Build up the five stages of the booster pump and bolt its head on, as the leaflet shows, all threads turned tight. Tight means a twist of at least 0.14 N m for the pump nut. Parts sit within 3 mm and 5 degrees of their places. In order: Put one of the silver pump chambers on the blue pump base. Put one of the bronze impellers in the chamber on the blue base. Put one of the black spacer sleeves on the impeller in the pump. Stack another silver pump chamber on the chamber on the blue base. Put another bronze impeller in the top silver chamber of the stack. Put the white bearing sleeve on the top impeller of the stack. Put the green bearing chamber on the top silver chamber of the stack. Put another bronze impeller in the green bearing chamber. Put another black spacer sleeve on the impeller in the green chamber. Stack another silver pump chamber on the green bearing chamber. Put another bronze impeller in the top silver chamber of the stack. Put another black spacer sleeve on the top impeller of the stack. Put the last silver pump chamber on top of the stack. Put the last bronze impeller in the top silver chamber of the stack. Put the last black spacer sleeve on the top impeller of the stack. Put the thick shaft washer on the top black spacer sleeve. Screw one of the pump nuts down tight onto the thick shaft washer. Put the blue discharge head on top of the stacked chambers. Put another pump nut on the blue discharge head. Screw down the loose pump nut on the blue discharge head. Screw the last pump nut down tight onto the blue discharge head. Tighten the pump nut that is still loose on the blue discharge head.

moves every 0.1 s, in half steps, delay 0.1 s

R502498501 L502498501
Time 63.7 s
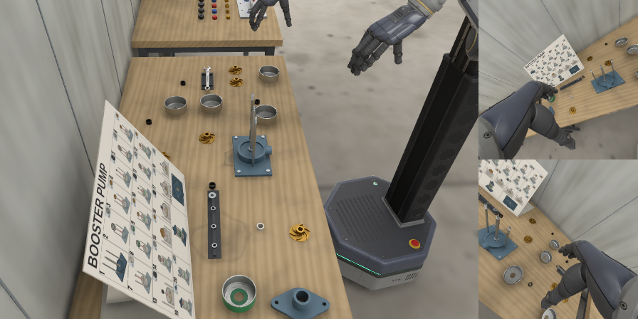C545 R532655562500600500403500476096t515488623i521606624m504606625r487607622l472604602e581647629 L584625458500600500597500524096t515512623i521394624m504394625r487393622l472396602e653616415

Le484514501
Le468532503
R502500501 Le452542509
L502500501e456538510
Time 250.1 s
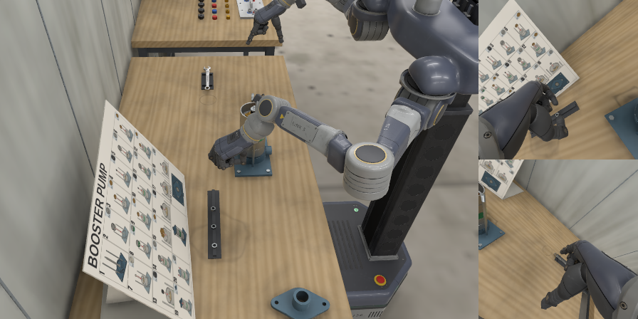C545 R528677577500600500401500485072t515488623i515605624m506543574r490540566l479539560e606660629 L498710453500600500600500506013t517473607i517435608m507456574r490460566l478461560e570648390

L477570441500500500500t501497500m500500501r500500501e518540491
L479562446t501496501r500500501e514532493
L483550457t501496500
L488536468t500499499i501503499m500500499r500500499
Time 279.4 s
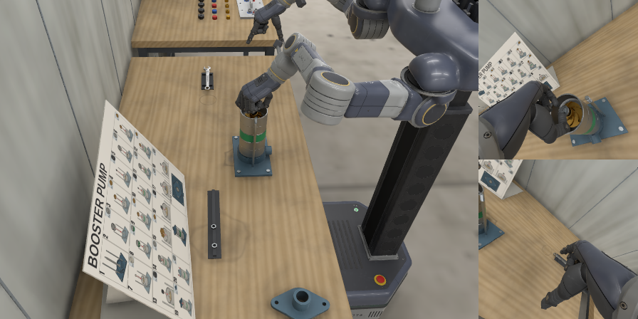C545 R528677578500600500401500485072t515488623i515605624m506543574r490540566l479539560e606659629 L518690493500600500598500520008t520470607i518437607m506456574r490460566l479461560e551625420

L517500539t499500500
L503498541
L487500534
L474500514i501506498
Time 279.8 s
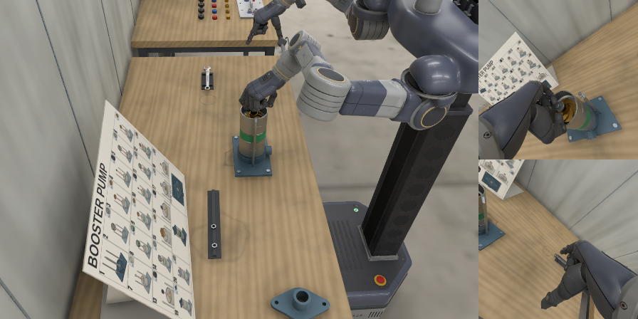C545 R528677577500600500401500485072t515488623i515605624m506543574r490540566l479539560e606660629 L520690498500600500598500521010t517469606i517432609m506456574r490460566l479461560e548624426

L469498486
L476500467e510498474
L490502460
L500502456
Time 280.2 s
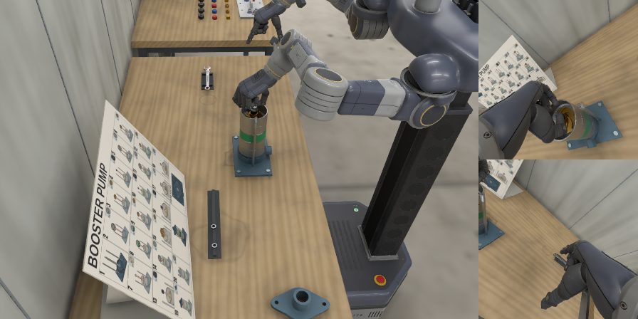C545 R528677578500600500401500485072t515488623i515605624m506543574r490540566l479539560e606660629 L514690498501600500598499520009t519471607i518437607m506456574r490460566l479461560e548625425

L518504462t494496499
L532504473t491495499i500500501
L533500495t492494498
L528498524t498499499e490492531
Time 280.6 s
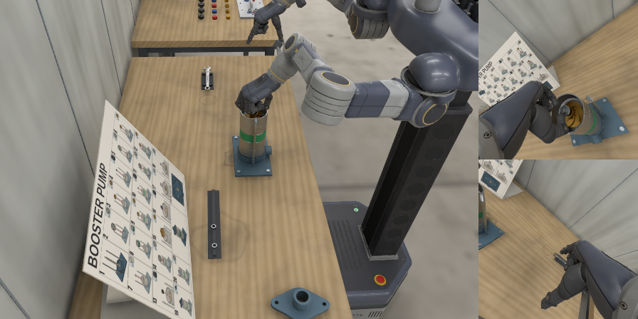C545 R528677578500600500401500485072t515488623i515605624m506543574r490540566l479539560e606660629 L518691493500600500598500520008t518470606i518437607m506456574r490460566l479461560e551625420

L516498541t501501500
L503500541
L487500534i501504498
L473502512i501507497
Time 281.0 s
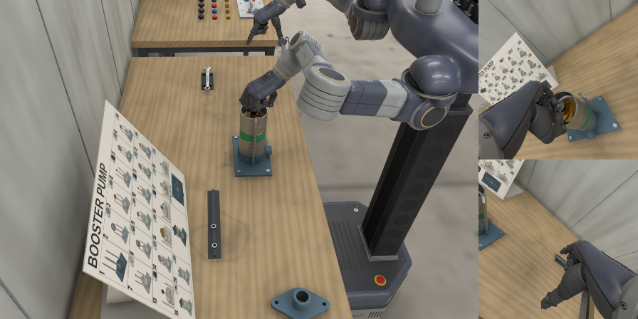C545 R528677577500600500401500485072t515488623i515605624m506543574r490540566l479539560e606660629 L520690498500600500598500521010t517469606i517431610m506456574r490460566l479461560e548624426

L469500486
L476500467i500501500e510498474
L490502460
L500502456t498498500
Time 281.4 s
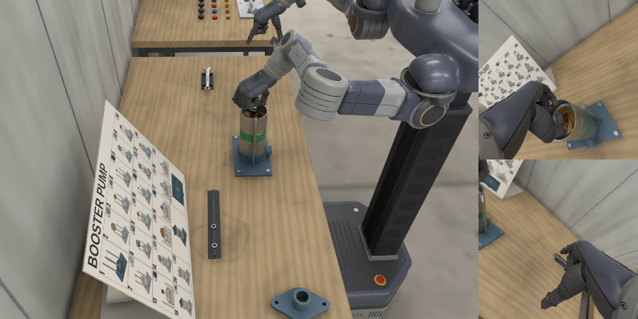C545 R528677578500600500401500485072t515488623i515605624m506543574r490540566l479539560e606660629 L514690498501600500598499520009t519471606i518437607m506457574r490460566l479461560e548625425

L515502463
L525502474t490496499
L519502493t489495498
L506498520
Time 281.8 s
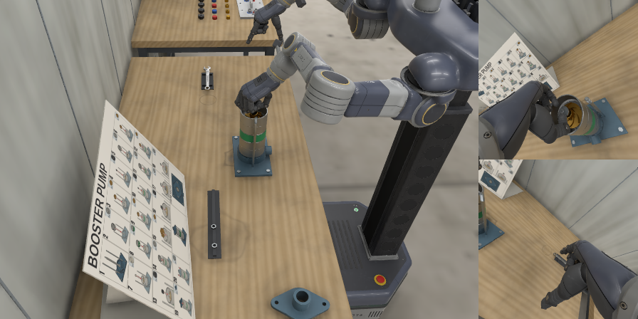C545 R528677578500600500401500485072t515488623i515605624m506543574r490540566l479539560e606660629 L517690493500600500598500520009t520470607i518437608m506457574r490460566l479461560e550625420

L501498522t500500499
Lt502501500
hold
Lt501501501
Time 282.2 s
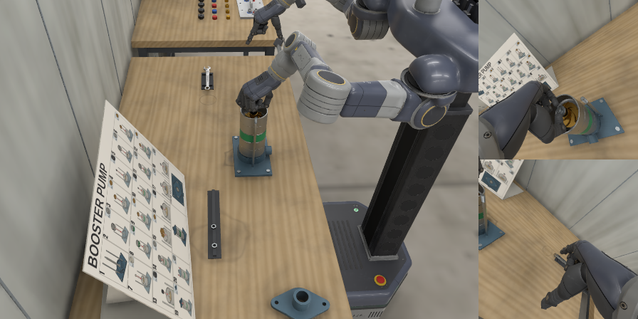C545 R528677578500600500401500485072t515488623i515605624m506543574r490540566l479539560e606660629 L517690496500600500598500520006t517468606i518437608m506457574r490460566l479461560e549625424

hold
hold
L503498499500484500500e496492518
L504498500500470500500
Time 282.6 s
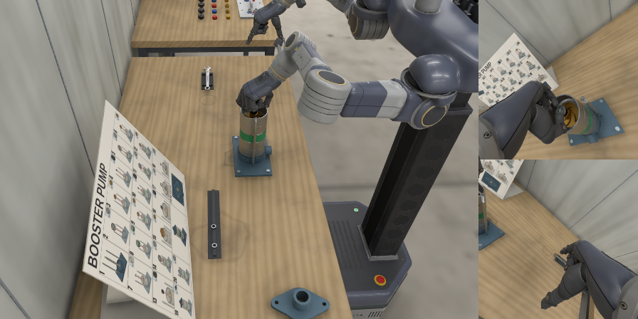C545 R528677577500600500401500485072t515488623i515605624m506543574r490540566l479539560e606660629 L517690496500600500598500520007t518469606i518437608m506457574r490460566l479461560e549625424

L504498502500466500500
L503500499500464500500
L503500497500464500500
L503500497500464500500t500499500e491500538
